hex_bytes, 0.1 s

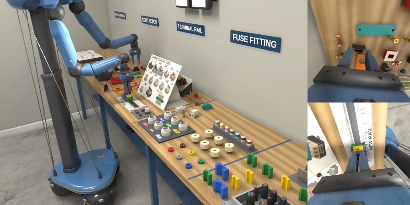R -234 679 1900, 0 100 0, -90 0 -43, 11. L -216 675 2614, 0 100 0, -95 0 -31, 41. Base. Camera 1623, -3 38 92, 100 8 0

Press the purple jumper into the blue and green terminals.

7E67F780D800800800FFF8008008008008008008FE800800800
